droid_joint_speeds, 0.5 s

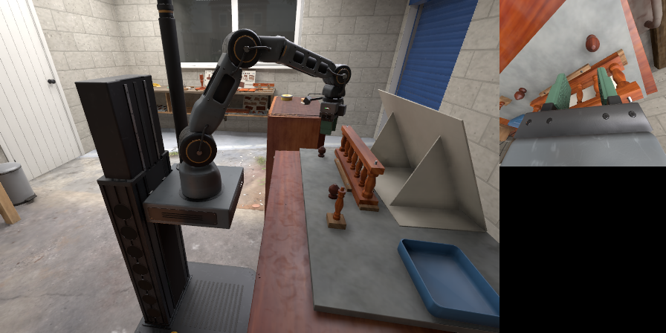R joints -24 22 87 0 70 50, 501 197 143, 1 1 -100, 45 89 1, 46. Torso joints 497. Base. Camera 316 -665 398, -11 89 -44, 99 13 0

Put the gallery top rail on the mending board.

[0.38, 0.07, -0.34, -0.01, 0.26, 1.27, 0.46, 0.000, 0.000, 0.000, 0.000]
